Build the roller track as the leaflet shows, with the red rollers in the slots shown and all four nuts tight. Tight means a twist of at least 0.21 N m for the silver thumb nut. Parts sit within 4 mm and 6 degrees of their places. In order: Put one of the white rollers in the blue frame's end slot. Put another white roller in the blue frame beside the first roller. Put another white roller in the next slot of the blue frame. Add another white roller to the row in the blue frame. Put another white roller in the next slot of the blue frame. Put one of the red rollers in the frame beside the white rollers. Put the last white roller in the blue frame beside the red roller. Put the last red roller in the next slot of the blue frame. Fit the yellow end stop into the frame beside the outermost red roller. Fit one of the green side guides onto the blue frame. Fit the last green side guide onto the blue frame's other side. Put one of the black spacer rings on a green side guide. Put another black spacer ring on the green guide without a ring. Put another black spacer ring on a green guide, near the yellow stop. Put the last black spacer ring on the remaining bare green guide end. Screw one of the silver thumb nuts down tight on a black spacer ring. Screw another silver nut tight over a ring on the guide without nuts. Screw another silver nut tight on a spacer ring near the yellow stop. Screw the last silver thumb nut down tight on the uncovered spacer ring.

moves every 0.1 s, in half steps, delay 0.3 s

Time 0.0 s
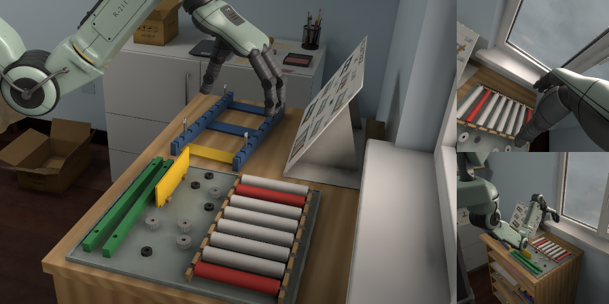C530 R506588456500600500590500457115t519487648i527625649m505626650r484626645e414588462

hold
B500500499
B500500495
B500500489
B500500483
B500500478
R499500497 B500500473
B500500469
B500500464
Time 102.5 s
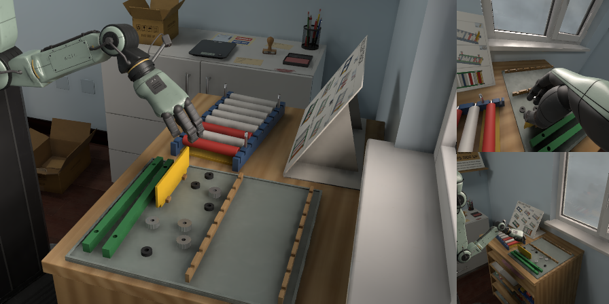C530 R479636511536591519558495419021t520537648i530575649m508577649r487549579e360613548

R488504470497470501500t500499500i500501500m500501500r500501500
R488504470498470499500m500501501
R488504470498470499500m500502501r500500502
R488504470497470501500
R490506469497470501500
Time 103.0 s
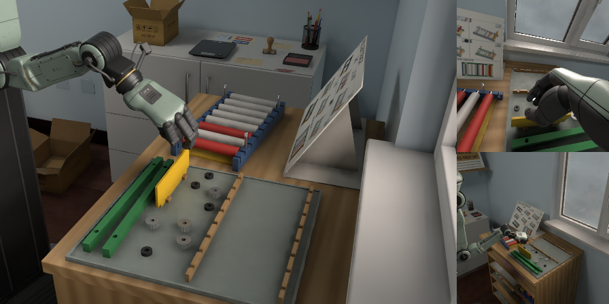C530 R476637504530591527577493437020t520537648i530576650m508576649r487549579e364614549

R489508471497470501500
R490510473497472501500
R492516479498478499500
R495524487500486500500
R496522494
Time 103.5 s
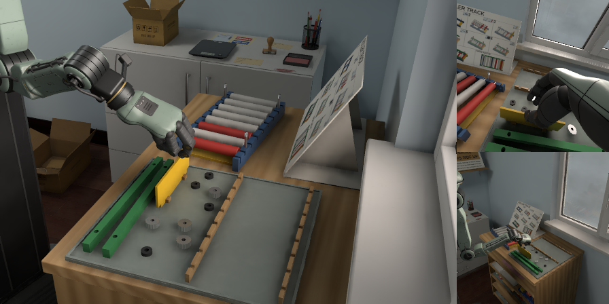C530 R472639496521592532592492462022t520535648i531577650m508577650r487548580e372614542

hold
R500502500
hold
hold
R500508500
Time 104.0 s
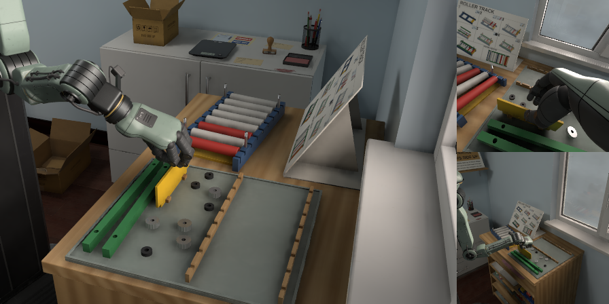C530 R472643494519592534594492468022t520535648i531577650m508577650r487548580e373613541

R499514502
R499520502500498500500
R500524500
R500524500
R500522500
R500514500
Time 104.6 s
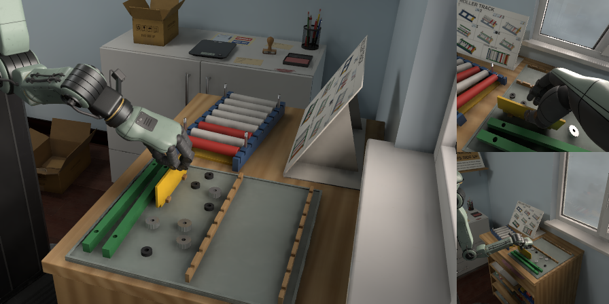C530 R472647494519592534595492469022t520535648i531577650m508577650r487548580e372613541

hold
hold
Rt500501500i500499500m500498500
R500500500t500504500i500496500m500495500
R500502500m500495500
Ri500496500m500495500
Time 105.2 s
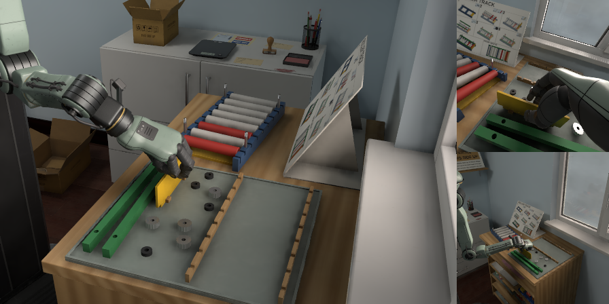C530 R472650494519592534595492468022t520535648i531577650m508576650r487548580e372614542

Rt500503500i500496500m500495500
Ri500496500m500495500
Rt500503501i500495500m500495500
Rt500503501i500495500m500495500
Rt500504500i500495500m500495500
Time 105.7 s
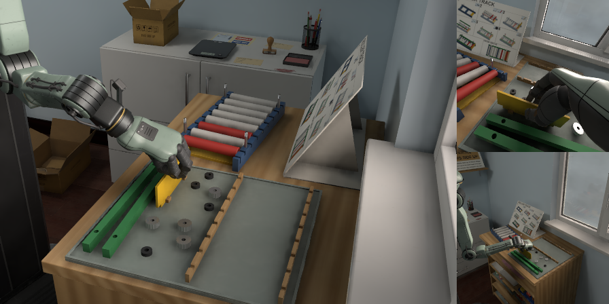C530 R472651494519592534595492468009t520541648i531570650m508568650r487548580e372614542

Rt500501500i500495500m500499500
Rt500506498i500499499m500497498
Rt501513496i499497498m500494496r500500497
Rt502520493i498494497m499491495r500500496
Rt502520493i498492497m499490495
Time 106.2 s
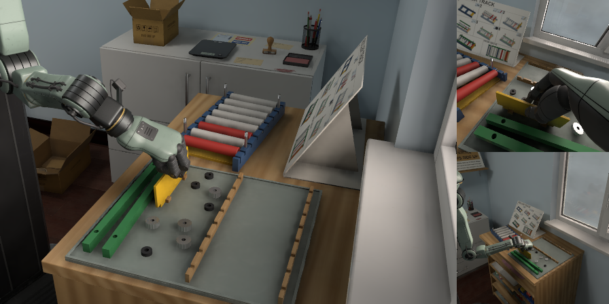C530 R472650494519592534595492469004t520542649i531564650m508565651r487548580e372613542

Rr500500496
hold
Rr500500497
Rr500501497
hold
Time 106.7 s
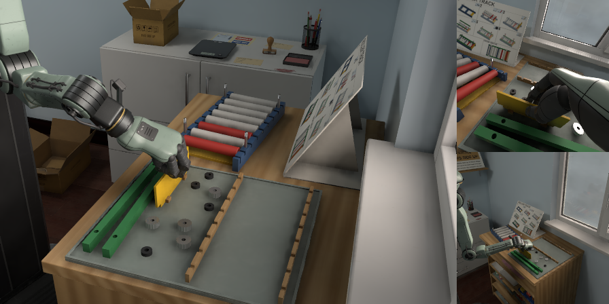C530 R472651494519592534595492469001t520544648i530564649m508564650r487548574e372614542

R498496499r500501497
R498486499
R500472500r500501497
R502462501
R502454501500502500500
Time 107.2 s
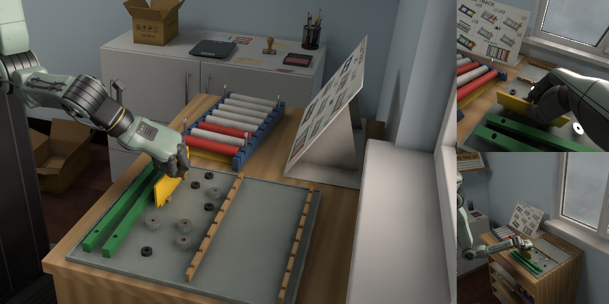C530 R471650494519592534595492469001t520544648i530564649m509564650r487550570e372614542

R504442506500508500500r500501499
R505436513502516501500
R506452520502526501500
R510472527503532499500
R511484527504534497500
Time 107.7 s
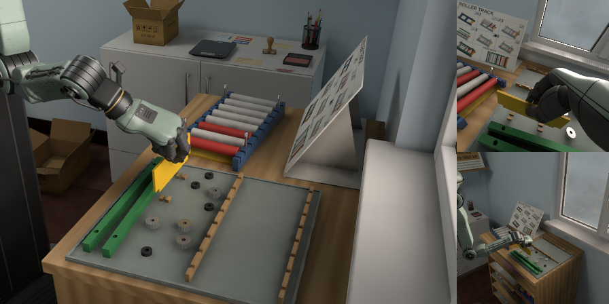C530 R472637495521592532593492464001t520544648i530564649m509564650r487551567e372613541

R510488527503534499500
R510492527501534498500
R511494527501534498500
R511496529504534497500
R511496529504534497500
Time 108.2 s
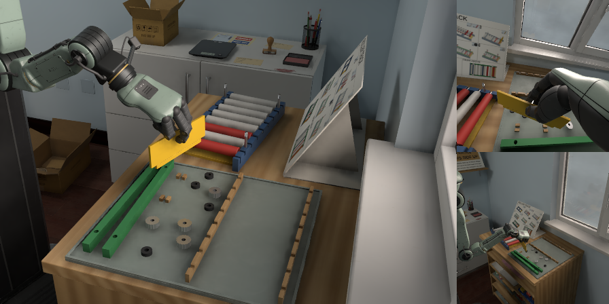C530 R475630502530592526577493437001t520544648i530564649m509564650r487551567e365614548

R511498529503534499500
R513498528503534499500
R511500527503534499500
R511500527503534499500
R513500528503534499500
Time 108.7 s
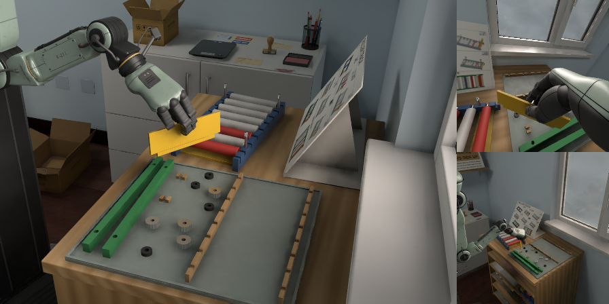C530 R478629509539590517552493415001t520544648i530564649m509564650r487551567e361613548

R513500528503534499500
R513500528503534499500
R513502528503532499500
R513502528503532499500
R513502528502534501500
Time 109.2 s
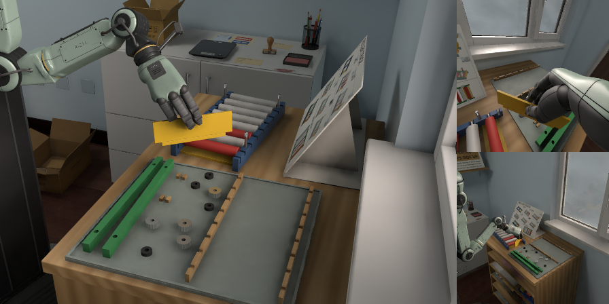C530 R482629516544590504520494402001t520544648i530564649m509564650r487551567e368614546

R513504528504534502500
R513506528504534502500
R514508527504534502500
R514510527503534504500
R514520527501532507500
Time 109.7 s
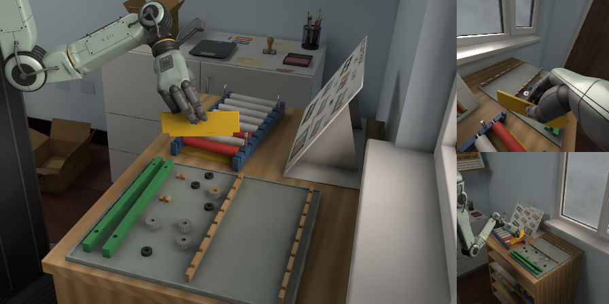C530 R485630524544589491487496401001t520544648i530564649m509564650r487551567e382613548

R513530524498528508500
R508538515498516510500
R505540504499506513500
R501526498
hold
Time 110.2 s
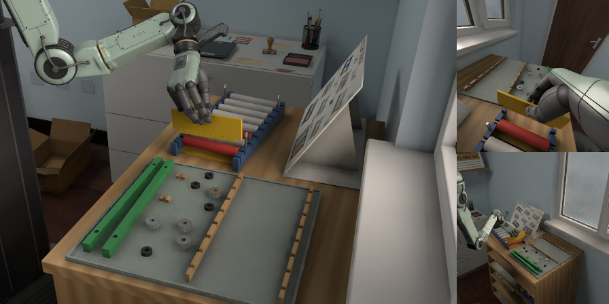C530 R489636530536591478459494409001t520544648i530564649m509564650r487551567e397609553

R498500499
hold
hold
hold
hold
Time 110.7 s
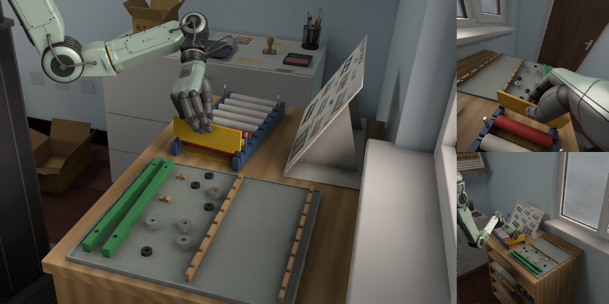C530 R489641530532592477458492410001t520544648i530564649m509564650r487551567e398609553

R499500502
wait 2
R500498500
hold
R500500500500498500500
R499504497503494499500
R496508498504492497500
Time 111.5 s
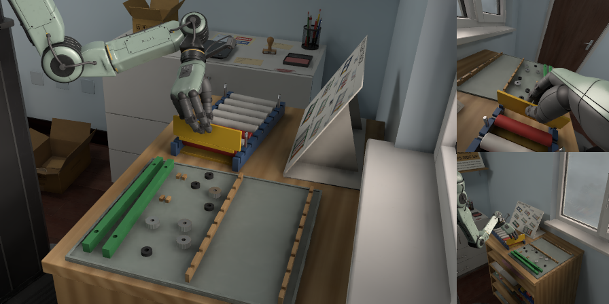C530 R489641530532592477458492409001t520544648i530564649m509564650r487551567e398609553

R496510500
R496514500
R497516501
R500516500
R500516500
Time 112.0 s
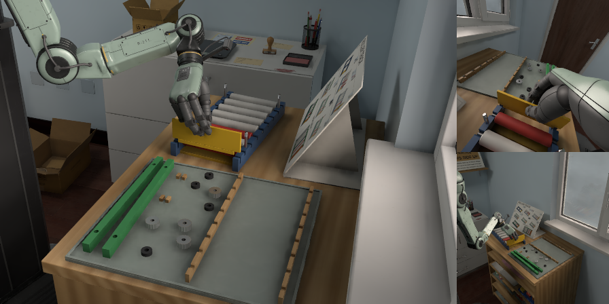C530 R488643530534592480462494408001t520544648i530564649m509564650r487551567e395610552

R500514500
R503510499
R505506498t501518494i499493497m499489494
R509504495
R509506495
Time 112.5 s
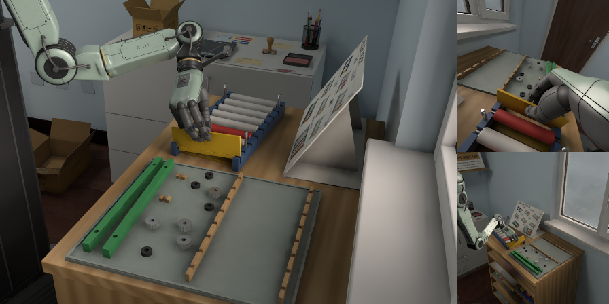C530 R488647530534592480462494408001t520545648i530564649m509564650r487551567e394610552

R509508495
R508510497
R505512498
R505514498
R505516498
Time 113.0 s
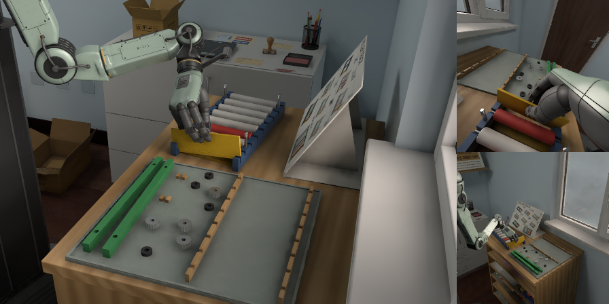C530 R488648530534592480462494408000t519545648i531564649m509564650r487551567e394610552

R505516498501500503500t501509497i499497499m499494497
Rt499500500i499500500m500500501
Rt500499500i500501500m500501500
R504510500m500501500
Rt500500499i500501500
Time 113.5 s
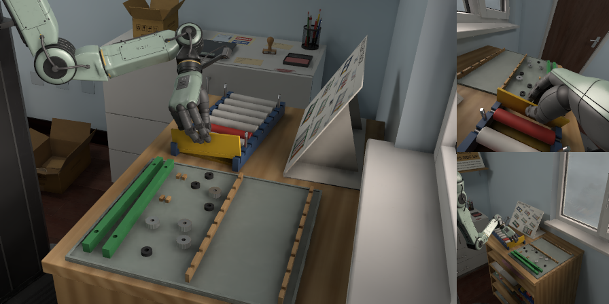C530 R488649530534592480462494408002t520544649i531565649m509564650r487551567e394610552

Rt500499500i500501500m500501500
Rt500496500i500505500m500505500r500500501
Rt500491500i500509500m500513499r500498506
Rt500491500i500511501m499512500
Rt500495500r500499506
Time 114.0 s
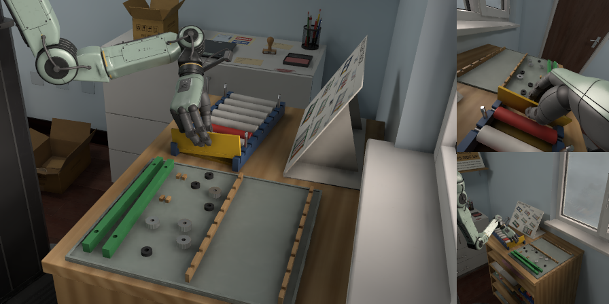C530 R489650530533592480462494408010t519540649i531569649m510569650r487551568e395610552

Rr500499507
hold
Rr500499504
R501500498
Rr500500501
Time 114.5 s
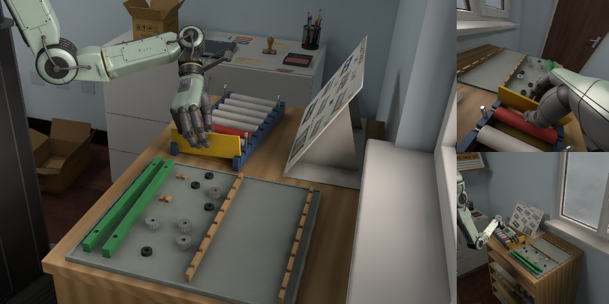C530 R489650530533592480462494408026t519533648i531578650m509579650r487548578e395610552

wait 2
R495492502
R491484505t500502500i500497500m500498500
R494488504t500505500i500494500m500495500
Ri500494500
R499500502t500504500i500494500m500495500
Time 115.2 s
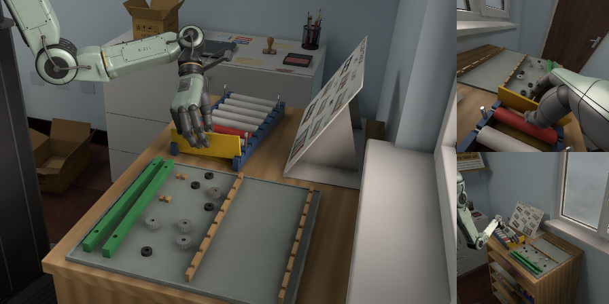C530 R488649530533592480462494408026t519533649i531578650m509579650r487548580e394610552

Rt500504500i500494500m500495500
Rt500504500i500494500m500495500
Rt500504500i500493499m500495500
Rt500504500i500494499m500495500
Rt500504500m500495500
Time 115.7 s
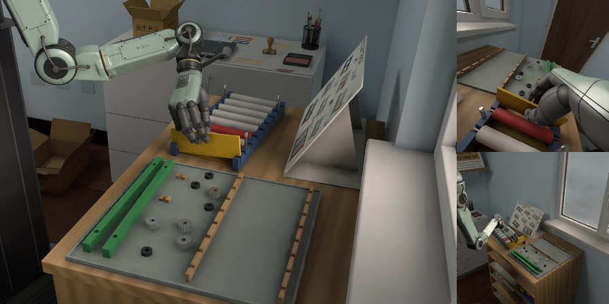C530 R488648531533592480462494408011t519540649i531569650m509571650r487548580e394610552

Rt500499500i499500500m500495500
Rt501507498i499496499m499498499r500500499
Rt501514495i498493497m499496497r500500497
Rt502520493i498490496m499494495r500500496
Rm499493496
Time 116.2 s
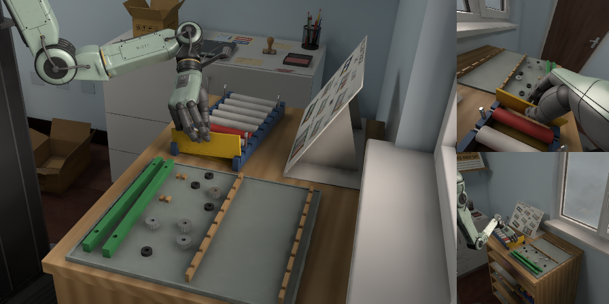C530 R488648531533592480462494408004t519541649i531565650m509564650r487548580e394610552

Ri498490496r500500497
Rr500500497
R501500498i497490496r500500497
R501498498r500501497
R501492498501500503500r500501497
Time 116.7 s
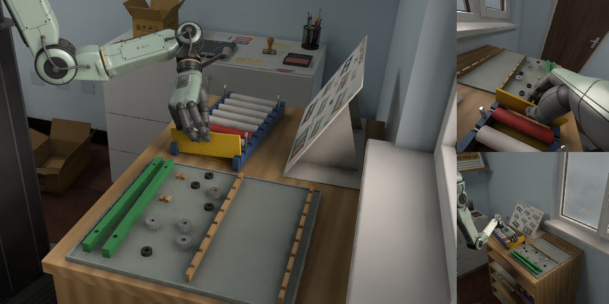C530 R488648531533592480462494408001t519544648i531564650m507564649r487548575e394610552

R503486499502502505500
R504484500501502507500m500493497r500501497
R503484499501500507500
R503484499501500507500
R503482499503502508500r500502499
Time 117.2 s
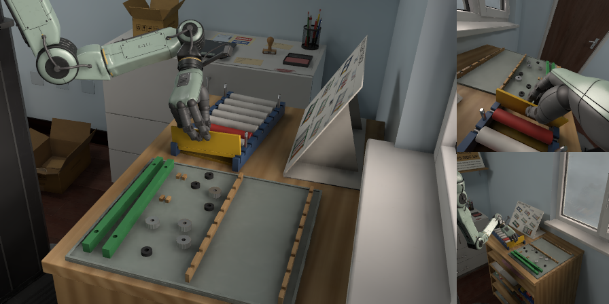C530 R488646531531593481461494408001t519544648i530564650m507564649r487549570e397609553

R503482499503502508500
R504486500501500507500
R504492500500500504500
hold
hold
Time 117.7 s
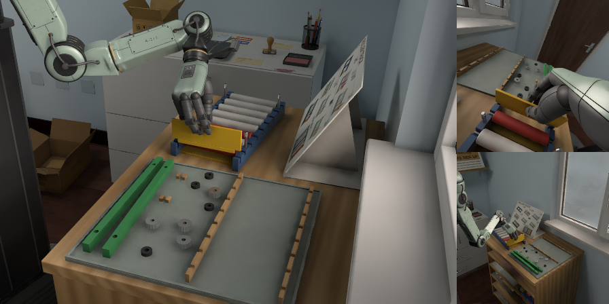C530 R488641530524596482461493408001t519544648i530564650m508565649r487552568e401608553

hold
hold
R496506498502504496500
R495512497503508493500
R495514497503506495500
R496512498
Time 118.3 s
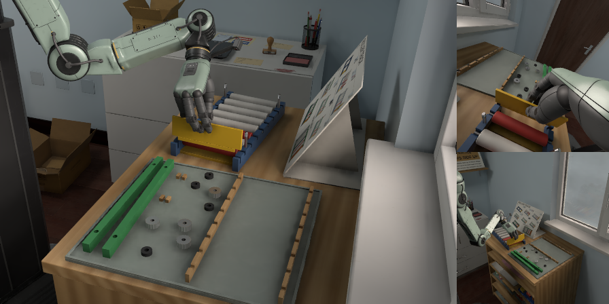C530 R489641530522596482460492408001t519544648i530564650m508565649r487552568e402608553

R500510500
R502508501
R500504500502502501500
R500502500
R500504500500498500500
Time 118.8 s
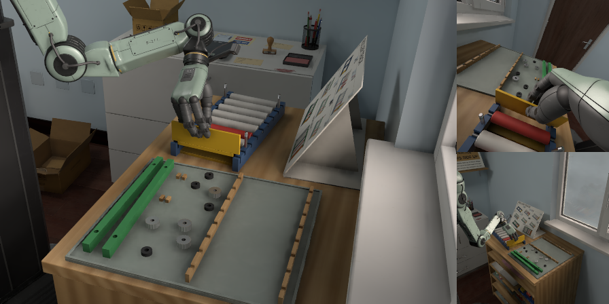C530 R488645530525595483457495410001t519544648i530564650m508565649r487552568e400608553

R499504502500496500500
R499506502
R498508499499500502500
R500506500
hold
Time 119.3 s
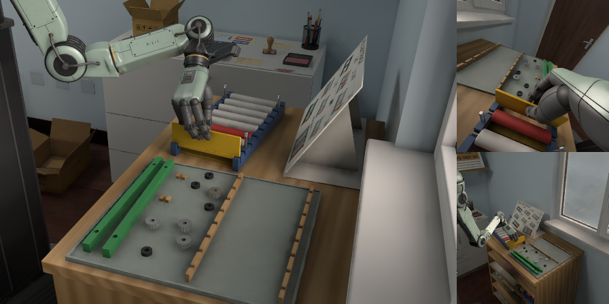C530 R488646530524596484458495409001t519544648i530564650m508565649r487552568e400608552

R500500500
hold
hold
R500500500502502501500t501517494i498490496
R499500497
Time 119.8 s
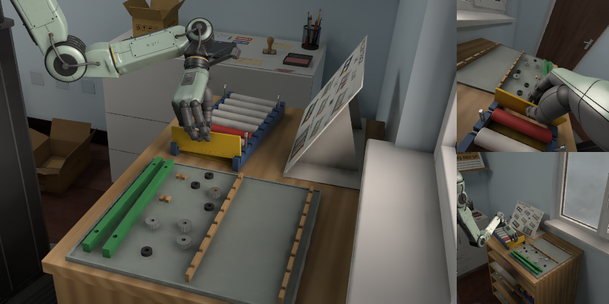C530 R488647530524596483458495410001t519544648i530563650m508565650r487552568e400608553

R499502497500502500500
R501502498499502502500
R503504499502502505500
R502504496
R502504496501500503500
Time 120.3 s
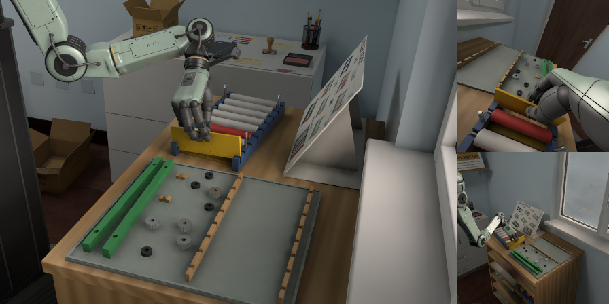C530 R488647530523596483456495410001t519544648i531563650m508565650r487552568e401608553

hold
hold
R501498498
R500496500498498499500
hold
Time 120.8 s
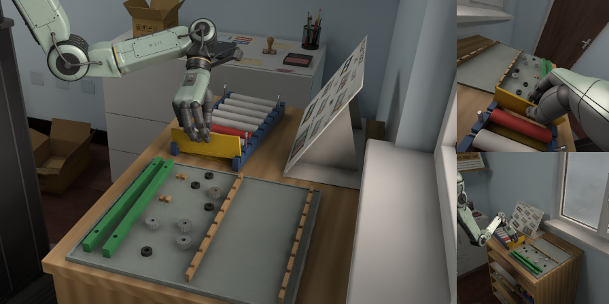C530 R488648530521596484456495411001t518544648i531563650m508565650r487552568e402608552

R498498499500500500500
hold
hold
R502502501
R502504501500498500500
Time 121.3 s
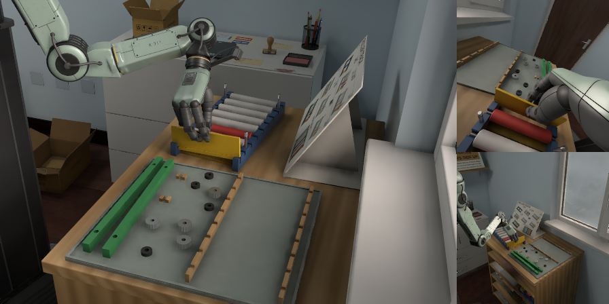C530 R488647530522596484456495410001t518544648i531563650m508565650r487552568e402608552

R502504501501498503500
R502506501
R502508501
R502508501502500501500
R501508498
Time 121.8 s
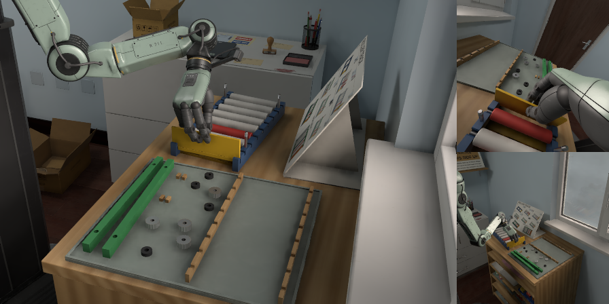C530 R488648530521597484457495410001t518544648i531563650m508565650r487552568e402607552

R501506498501498503500
hold
R500500500500500500500
hold
hold
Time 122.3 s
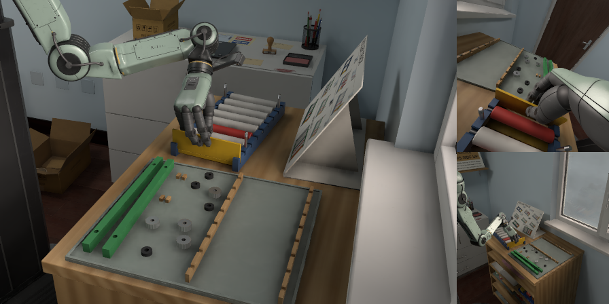C530 R489650530519597485457495410001t518544648i531563650m508565650r487552568e403607552

Rt501509497i499495498m500496498
R500500500t499500500i500499500m500499500
Rt500499500i500501500m500501500
hold
Rt500500499i500501500m500501500
Rt500499500i500501500m500501500
Rt500495500i500506500m500506500r500500501
Rt501491500i500512500m500510500r500498505
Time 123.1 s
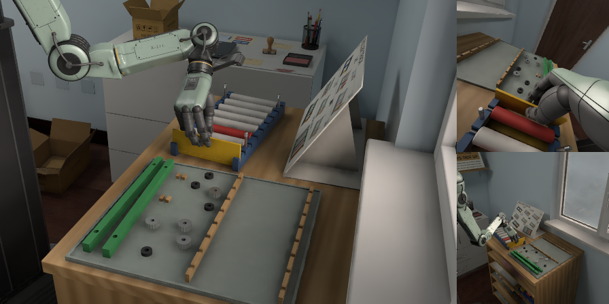C530 R489650530519597485457495410005t518542648i531565650m508566650r487552568e403607552

Rt501491500i500512500m500511500r500497508
Rt501495500r500497508
Rt500499501r500499506
Rr500500504
Rt500501500
Rr500500501
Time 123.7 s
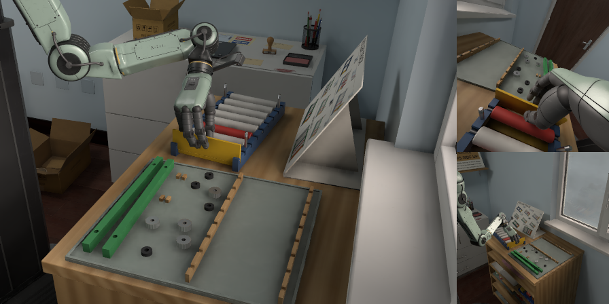C530 R489650530519597485457495410027t519532648i531578650m508579650r487549577e403607552

hold
hold
R497478501502500492500
R496456498503498484500
R487452485503488484500
R481456471499476488500
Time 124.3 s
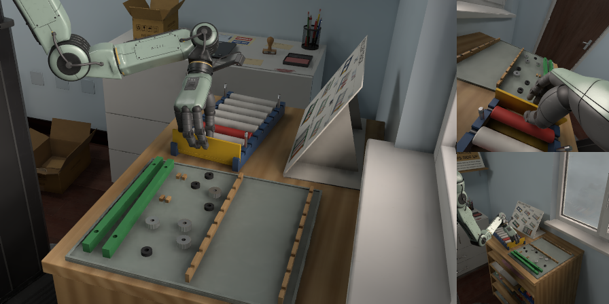C530 R489648530522596485457496410026t519533648i531578650m508579650r487549579e402608552

R478470463496468494500
R479484459496466500500
R479492459494464504500
R479494461493464506500
R479496461493466506500
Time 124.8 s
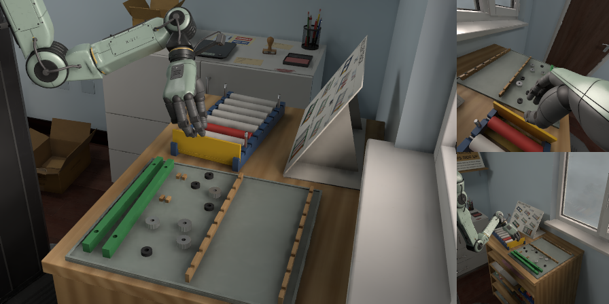C530 R484638523532594492479499402026t519533648i531579650m508579650r487549579e387612548

R479496461493466506500
R479498461493464506500
R479500461493466506500
R477500460493466506500
R479500461493466506500
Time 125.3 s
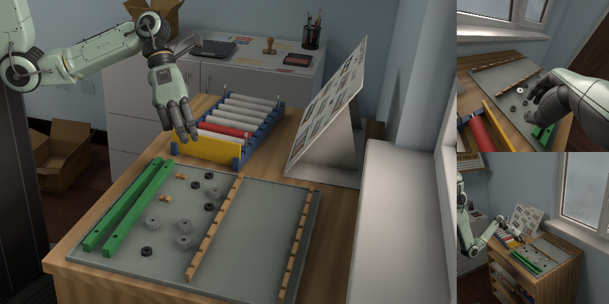C530 R478637511527596498517493402026t519533648i531579650m508579650r487549579e373614546

R479498461493466506500
R479500464492466507500
R479500464492466507500
R479500461493466506500
R479500461493466506500
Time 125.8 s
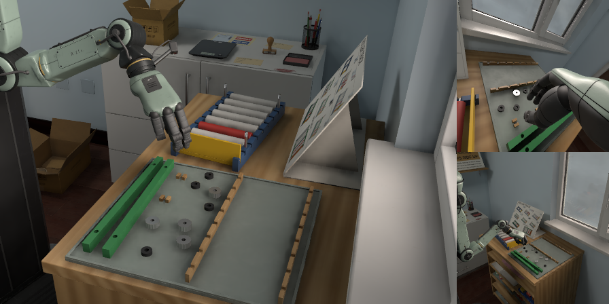C530 R472637501522598500546490412026t519533648i531579650m508579650r487549579e363614547

R478502463495466506500
R479502464495466506500
R480502462492466507500
R480504462492466507500
R479506464495466506500
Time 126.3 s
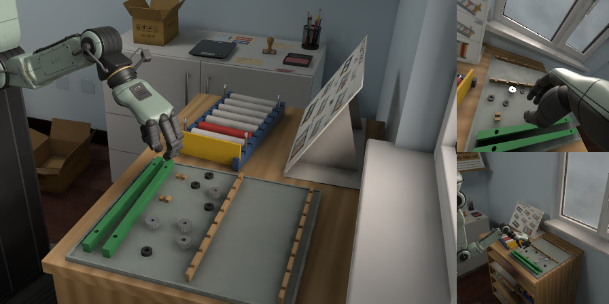C530 R466637491516599501574489433026t519533648i531579650m508579650r487549579e363613549

R478510463495464506500
R478516463494464508500
R481530465495468506500
R485548471496474505500
R492554483496486503500
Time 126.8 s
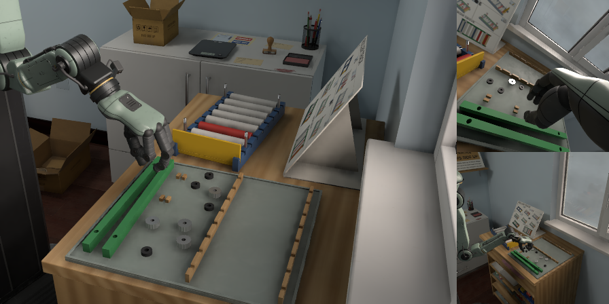C530 R460640480509600500592491463026t519533648i531579650m508579650r487549579e368614546

R497548496
R499528502
R499508502
hold
R500500500
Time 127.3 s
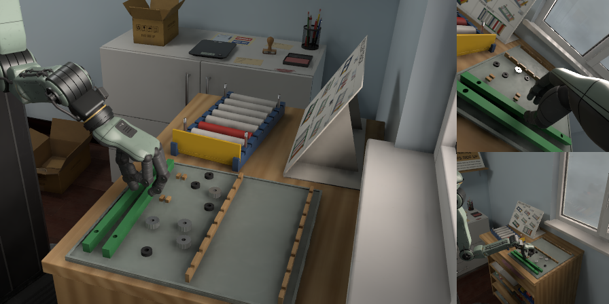C530 R458652476507600499596493475026t519533648i531579650m508579650r487549579e369614545

hold
R500506500
R500514500500498500500
R500520500
R501524498
R500526500
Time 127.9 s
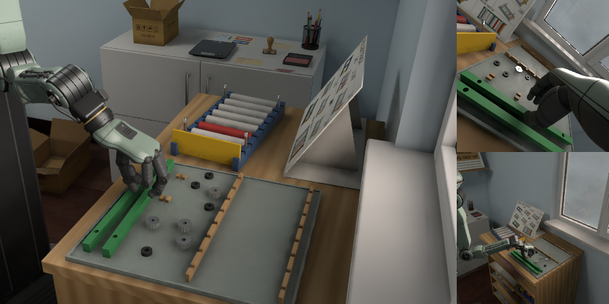C530 R458653476507600498596493475026t519533648i531579650m508579650r487549579e369614545

R499522502t500501500i500498500m500498500
R497514501t500504500i500495500m500495500
R495506502t500508500i500495500m500495500
R496502500t500500501i500494500m500495500
Rt500497500i500494500m500495500
